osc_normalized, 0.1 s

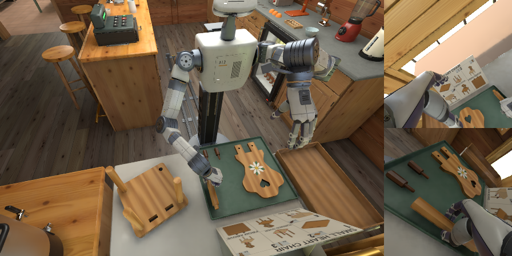R 546 -208 44, 5 -20 -98, 1 98 -20, 26, tips 14 28 125, 23 70 125, 3 68 123, -10 40 66, -21 39 59. L 622 -25 484, -3 -8 -100, -100 2 3, 96, tips 15 12 123, 21 -106 124, 4 -106 125, -13 -107 122, -28 -104 102. Base. Camera 913 -380 916, -64 14 -76, 22 97 -1

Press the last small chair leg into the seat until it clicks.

[-0.063, -0.054, 0.067, 0.074, 0.046, -0.070, 0.76, 0.000, 0.000, 0.000, 0.000, 0.000, 0.000, 0.000, 0.000, 0.000, 0.000, 0.000, 0.000, 0.000, 0.000, 0.000, -0.014, 0.042, -0.121, -0.144, 0.046, -0.037, -1.00, 0.000, 0.000, 0.000, 0.000, 0.000, 0.000, 0.000, 0.000, 0.000, 0.000, 0.000, 0.000, 0.000, 0.000, 0.000, 0.000, 0.000, 0.000]
